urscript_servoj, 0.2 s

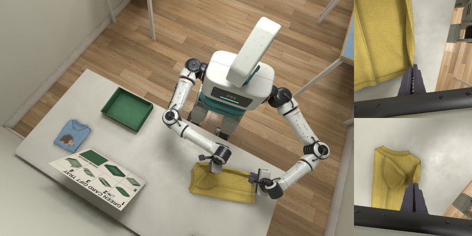R joints 85 4 -75 80 -100 102 151, 466 37 111, 4 1 -100, -97 -24 -4, 3. L joints 80 52 -83 89 -81 102 -41, 421 297 40, -33 -7 -94, -92 -19 34, 3. Torso joints 281. Base. Camera 679 -119 1196, -35 -11 -93, -36 93 3
servoj([1.4837, 0.0666, -1.3141, 1.3962, -1.7379, 1.7810, 2.6283]) # right
rq_move(250) # right
servoj([1.3976, 0.9158, -1.4552, 1.5461, -1.4145, 1.7767, -0.7172]) # left
rq_move(249) # left
set_torso([0.281])
set_base([0.000, 0.000, 0.0000])

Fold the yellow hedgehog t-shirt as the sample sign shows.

servoj([1.4856, 0.0387, -1.3275, 1.2952, -1.7656, 1.7410, 2.5464]) # right
rq_move(253) # right
servoj([1.3990, 0.8640, -1.4613, 1.4397, -1.3917, 1.8193, -0.7637]) # left
rq_move(254) # left
set_base([0.000, 0.000, -0.0003])
